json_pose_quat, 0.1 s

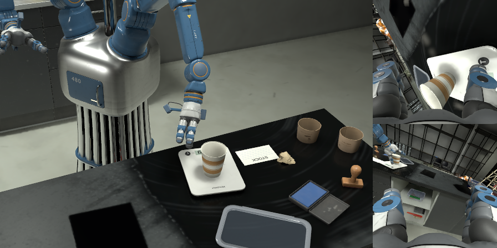R 422 -50 1238, 55 84 -7, 82 -51 27, 115, tips 0 -72 116, 15 70 117, -15 70 117. L 442 619 1112, 64 22 -74, -69 -25 -68, 115, tips 0 72 116, 15 -71 117, -15 -71 117. Camera 1559 1201 2059, -72 -38 -58, -48 87 3
{"right": {"position": [0.422, -0.050, 1.238], "rotation": [0.238, -0.588, -0.434, -0.639], "gripper": 0.115, "thumb": [0.000, -0.072, 0.116], "index": [0.015, 0.070, 0.117], "middle": [-0.015, 0.070, 0.117]}, "left": {"position": [0.442, 0.619, 1.112], "rotation": [0.295, -0.761, 0.538, -0.212], "gripper": 0.115, "thumb": [0.000, 0.072, 0.116], "index": [0.015, -0.071, 0.117], "middle": [-0.015, -0.071, 0.117]}}

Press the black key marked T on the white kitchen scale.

{"left": {"position": [0.444, 0.616, 1.107], "rotation": [0.295, -0.761, 0.538, -0.211]}}
